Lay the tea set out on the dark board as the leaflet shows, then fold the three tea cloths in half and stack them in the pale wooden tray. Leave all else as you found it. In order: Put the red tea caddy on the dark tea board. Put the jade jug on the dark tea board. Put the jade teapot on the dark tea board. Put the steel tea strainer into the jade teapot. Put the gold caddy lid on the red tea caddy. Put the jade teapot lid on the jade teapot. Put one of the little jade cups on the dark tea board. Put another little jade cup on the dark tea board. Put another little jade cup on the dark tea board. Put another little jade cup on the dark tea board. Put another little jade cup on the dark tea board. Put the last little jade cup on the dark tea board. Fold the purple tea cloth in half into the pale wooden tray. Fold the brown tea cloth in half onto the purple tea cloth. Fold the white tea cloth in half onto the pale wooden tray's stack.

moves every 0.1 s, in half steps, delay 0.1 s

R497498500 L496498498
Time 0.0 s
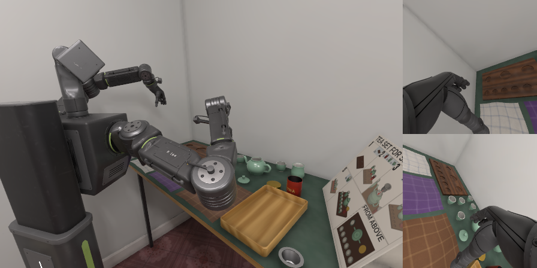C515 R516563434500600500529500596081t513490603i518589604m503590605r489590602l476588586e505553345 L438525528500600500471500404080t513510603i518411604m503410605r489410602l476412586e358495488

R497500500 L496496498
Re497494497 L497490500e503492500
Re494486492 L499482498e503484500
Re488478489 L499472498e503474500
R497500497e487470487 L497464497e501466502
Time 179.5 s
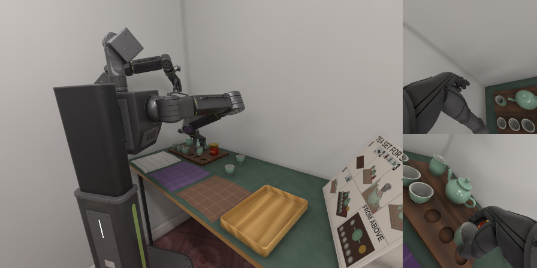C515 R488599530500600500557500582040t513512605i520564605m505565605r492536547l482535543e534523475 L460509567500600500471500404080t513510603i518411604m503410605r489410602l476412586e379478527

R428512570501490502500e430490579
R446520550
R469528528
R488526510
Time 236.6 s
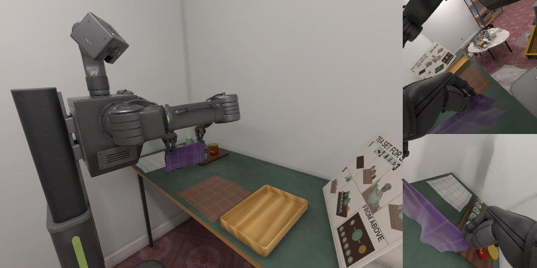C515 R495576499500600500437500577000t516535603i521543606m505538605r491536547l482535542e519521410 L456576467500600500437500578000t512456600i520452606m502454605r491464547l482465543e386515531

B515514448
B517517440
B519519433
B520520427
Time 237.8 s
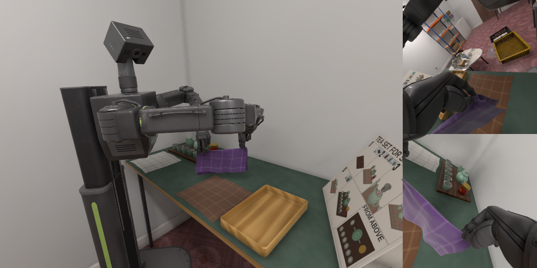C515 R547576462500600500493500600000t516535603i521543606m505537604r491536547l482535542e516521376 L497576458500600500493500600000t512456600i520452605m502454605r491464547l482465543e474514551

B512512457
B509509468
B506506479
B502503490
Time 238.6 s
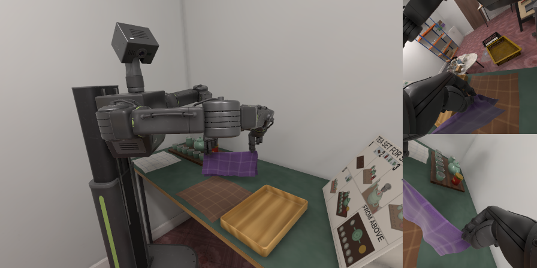C515 R554576450500600500506500600000t516535603i521543606m505537604r491536547l482535542e511521368 L504576453500600500506500600000t512456600i520452605m502454605r491464547l482465543e496514547

hold
hold
hold
hold
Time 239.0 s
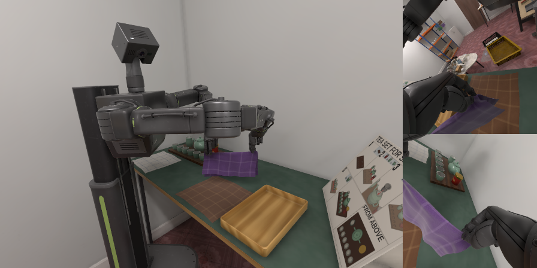C515 R554576450500600500506500600000t516535603i521543606m505537604r491536547l482535542e511521368 L504576453500600500506500600000t512456600i520452605m502454605r491464547l482465543e496514547

hold
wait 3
R499498496 L498498491500498500500
R501498492500498497500 L502498483499494498500
R504498486499496496500 L504498471497490500500
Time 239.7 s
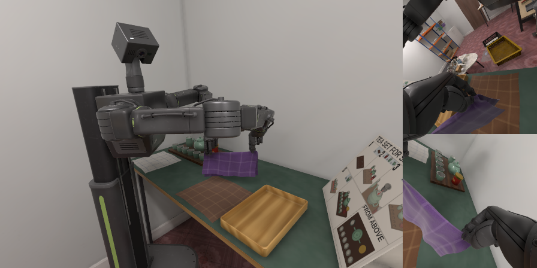C515 R554576450500600500506500600000t516535603i521543606m505537604r491536547l482535542e511521368 L504576453500600500505500600000t512456600i520452605m502454605r491464547l482465543e497514547

R506498482499494493500 L507498458496486498500
R508498478498492491500 L509498445496482498500
R510498474498490488500 L512498436495478497500
R510498471498490488500 L512498430495478497500
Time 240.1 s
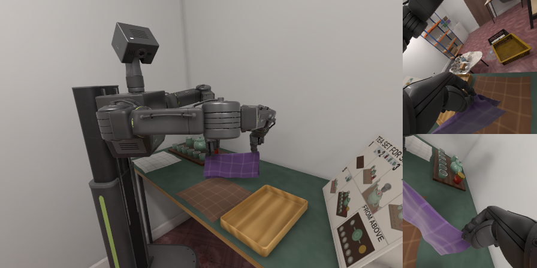C515 R556576447504600499502501600000t516535603i521543606m505537604r491536547l482535542e511521366 L506576446501600498497502600000t512456600i520452605m502454605r491464547l482465543e501514543

R509498470497490487500 L514498429493476498500
R509498470497490487500 L515498428492476496500
R509498470497490487500 L518498428492476496500e542518441
R509498470497490490500 L518498428492476496500e540518436
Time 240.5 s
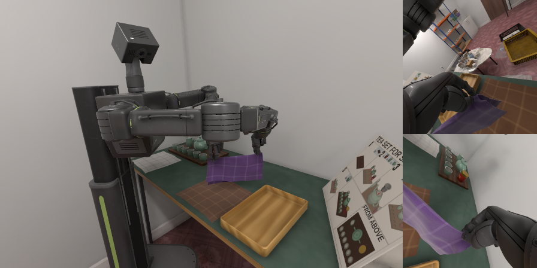C515 R558576442512599498496502600000t516535603i521543606m505537604r491536547l482535542e510521363 L508576434503600495484505599000t512456600i520452605m502454605r491464547l482465543e509516533

R507498471497490490500 L518498428492474496500
R507498471498490488500 L518498428492474496500
R506496469497490487500 L519496429492474496500
R504498471497490487500 L519496429492476496500
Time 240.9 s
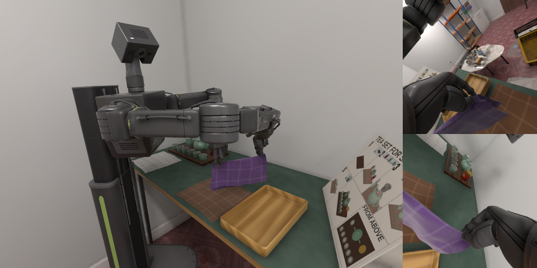C515 R559576437518598498490504599000t516535603i521543606m505537604r491536547l482535542e509521360 L512576422505600492470509595000t512456600i520452605m502454605r491464547l482465543e515519522

R504498471495488488500 L519496429492476496500
R503498469497488490500 L521498431492476496500
R503498469498490488500e493494482 L523498431493474498500
R503498469498490488500e492494481 L523498431495474497500e515518425
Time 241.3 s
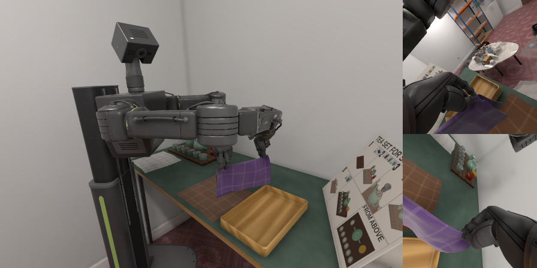C515 R560575432525597497484507598000t516535603i521543606m505537604r491536547l482535542e508522356 L515576410507599489457513589000t512456600i520452605m502454605r491464547l482465543e519524510

R502498467497490487500e491498479 L523498431495474497500e512518427
R500498469497490487500 L523496431493476495500e510512427
R500498469497490487500 L523498434492476496500
R500498472497490490500 L523498440492478496500
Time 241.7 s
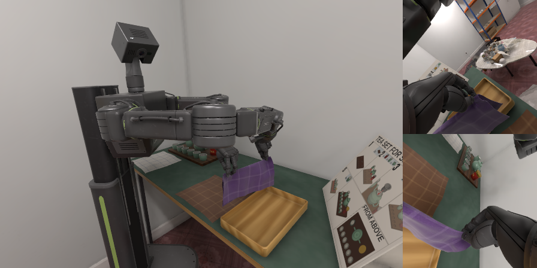C515 R561575426532595497479510597000t516536603i521543606m505537604r491536547l482535542e506521352 L519575398510599487445516582000t512456600i520452605m502454605r491464547l482465543e521527498

R500498474498492491500 L522498448495480497500
R499498483498494494500 L516498460495484497500
R498498488499496496500 L510498471497488497500
R498498494 L506498485
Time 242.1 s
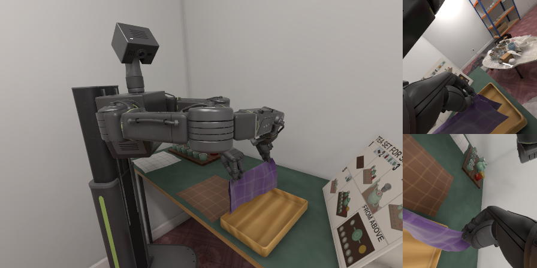C515 R561575422536593498475512596000t516536603i521543606m505537604r491536547l482535542e504522348 L523575390513598485437520575000t512456600i520452605m502454605r491464547l482465543e521529488

L502498493499496498500
hold
hold
hold
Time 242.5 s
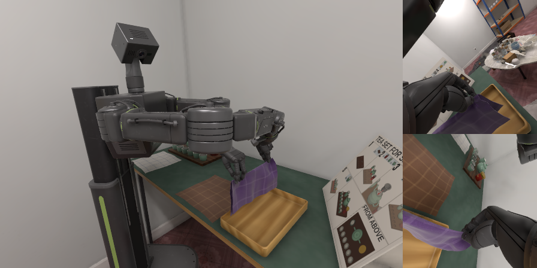C515 R561575421537593498475512596000t516536603i521543606m505537604r491536547l482535542e503522347 L524575388514598485435520573000t512456600i520452605m502454605r491464547l482465543e521530486

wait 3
R498502501 L497500503
R497506503 L497504503
R498512504 L497510503
R498516504499498498500 L495514504
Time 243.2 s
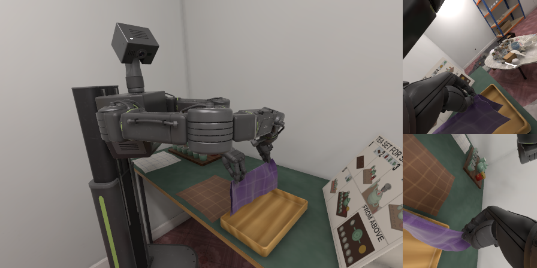C515 R561576421537593498475512596000t516536603i521543606m505537604r491536547l482535542e503522347 L524576388514598485435521573000t512456600i520452605m502454605r491464547l482465543e521530486

R498520504 L495520504
R497524505e504504505 L494524502
R497526505e502508506 L495526504499502498500e497512497
R495526507 L492526506e498512504
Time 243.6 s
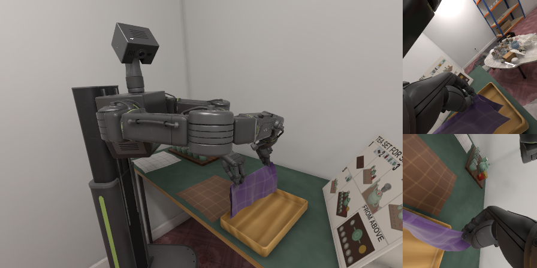C515 R561579422537593498474513596000t516536603i521543606m505537604r491536547l482535542e504523348 L523579388514598485435521573000t512456600i520452605m502454605r491464547l482465543e521533486

R494526508 L491524508e498516507
R491524510 L488524510
R487522513 L487522513
R484520516 L486520514
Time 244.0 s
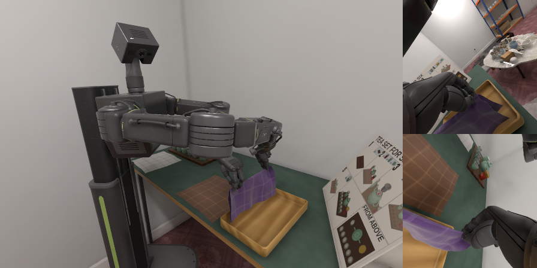C515 R560584423537593497474513596000t516536603i521543606m505537604r491536547l482535542e504525349 L522584390514598484436521574000t512456600i520452605m502454605r491464547l482465543e521535487

R486516517 L486516514
R487514516 L486514514
R491510510 L488510510
R492508506 L491508508
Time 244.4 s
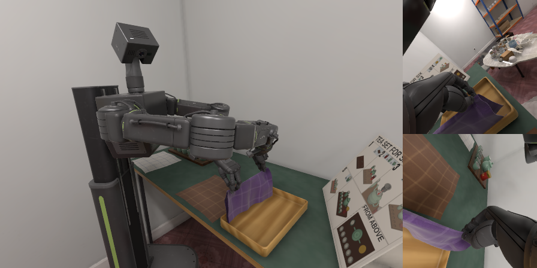C515 R558587425537593497474513596000t516536603i521543606m505537604r491536547l482535542e504526349 L520587392514598484436521574000t512456600i520452605m502454605r491464547l482465543e520537489

R494504505
hold
hold
hold
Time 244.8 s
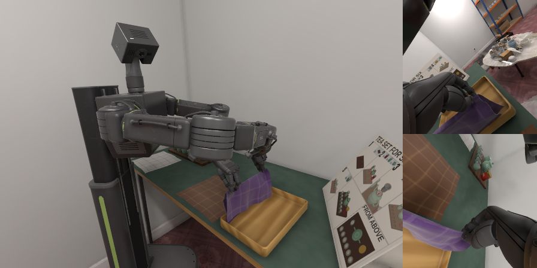C515 R558588426537593497474513596000t516536603i521543606m505537604r491536547l482535542e504526350 L520588392514598484436521574000t512456600i520452605m502454605r491464547l482465543e520538489

hold
hold
hold
R500502500 L500502500
R503506497 L500506497
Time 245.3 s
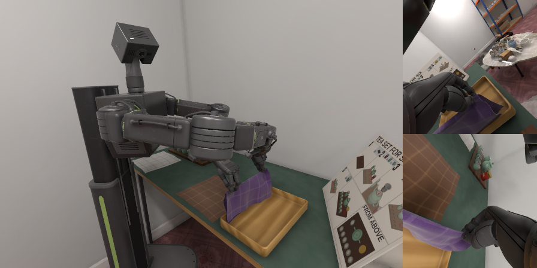C515 R558588426537593497474513596000t516536603i521543606m505537604r491536547l482535542e504526350 L520588393514598484436521574000t512456600i520452605m502454605r491464547l482465543e520538489

R506512495 L503510495
R508516491 L506514492
R513518487 L510518487
R516520484 L514520483
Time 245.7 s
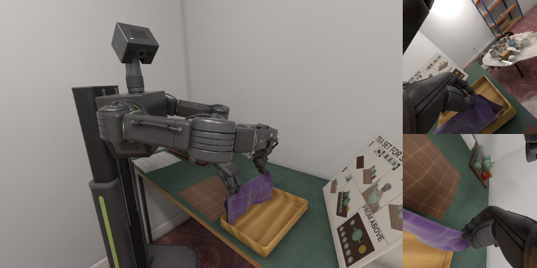C515 R559590425537593498474513596000t516536603i521543606m505537604r491536547l482535542e504528350 L521590392514598484436521574000t512456600i520452605m502454605r491464547l482465543e520539488

R517520480 L518520477
R519520479 L518520477
R521520478 L519520476
R521520478 L519520476e496506477
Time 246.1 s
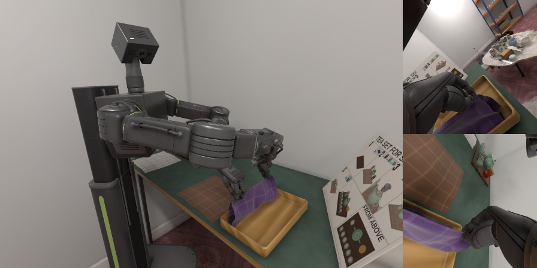C515 R562594421537593498474513596000t516536603i521543606m505537604r491536547l482535542e504531349 L524593388514598484436521574000t512456600i520452605m502454605r491464547l482465543e519542486

R521520478 L521520478e496504477
R521520478 L519520479
R519522479 L518520477
R520520481 L518520477
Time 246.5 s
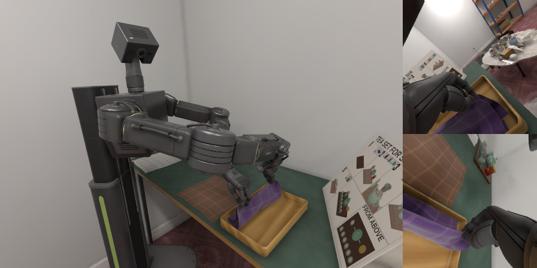C515 R565597417537593498474513596000t516536603i521543606m505537604r491536547l482535542e504533350 L527597384514598484436521574000t512456600i520452605m502454605r491464547l482465543e518543482

R520522481 L518522477
R519522482 L519522479
R517522480 L519522479
R517524480 L516522479e489522478
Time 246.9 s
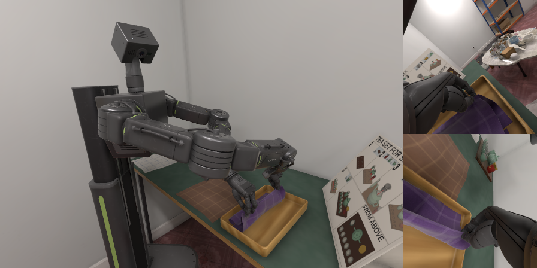C515 R569601413537593498474513596000t516536603i521543606m505537604r491536547l482535542e504537351 L531601380514598484436521574000t512456600i520452605m502454605r491464547l482465543e517545478

R519524482 L516522479e485536482
R519524482 L516522479e480544483
R517524483 L516524482e477548482
R517524483 L516526482e475548482
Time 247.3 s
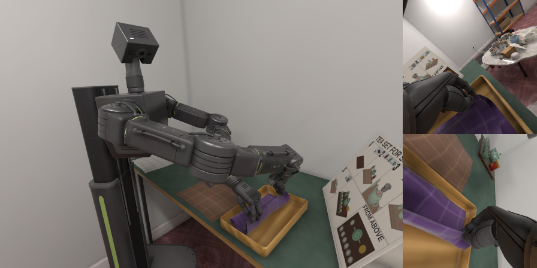C515 R572606409537593498474513596000t516536603i521543606m505537604r491536547l482535542e504540352 L534605376514598484436521574000t512456600i520452605m502454605r491464547l482465543e515549475

R517526483 L516526482e473548480
R516526484 L516524482e472544479
R516522484 L514522483e475536479
R513518487 L511520485e479528481
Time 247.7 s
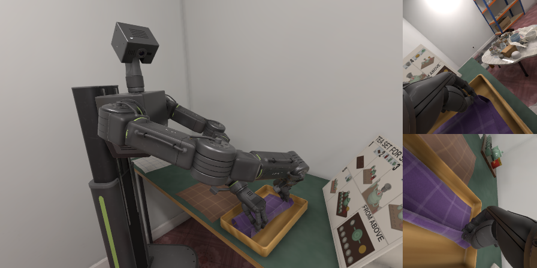C515 R575610406537593498474513596000t516536603i521543606m505537604r491536547l482535542e504543355 L537610373514598484436521574000t512456600i520452605m502454605r491464547l482465543e511557472

R508514491 L508516488
R506510495 L505510493
R503504497 L502504496
hold
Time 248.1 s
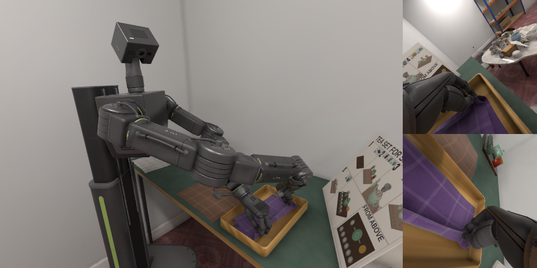C515 R577613404537593498474513596000t516536603i521543606m505537604r491536547l482535542e504545357 L539612371514598484436521574000t512456600i520452605m502454605r491464547l482465543e508561469

hold
hold
hold
R500500503 L499500498
R501502502 L500504497
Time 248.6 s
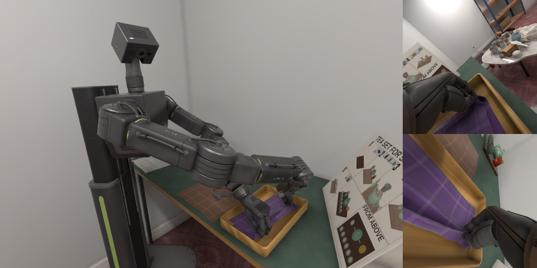C515 R577613404537593498474513596000t516536603i521543606m505537604r491536547l482535542e504545357 L539613371514598484436521574000t512456600i520452605m502454605r491464547l482465543e508561469

R503504500 L501506494
R503504500 L501506494
R503504500 L501504494
R503504500 L501504494
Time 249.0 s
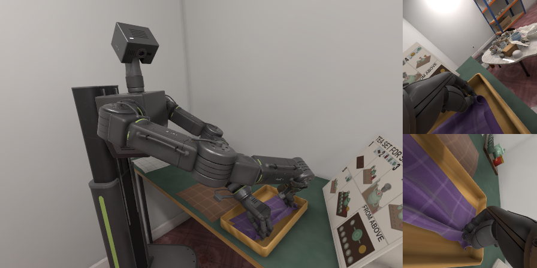C515 R578614403537593498474513596000t516536603i521543606m505537604r491536547l482535542e505546358 L540614370514598484436521574000t512456600i520452605m502454605r491464547l482465543e507561468

hold
hold
R500504503 L499500498
hold
hold
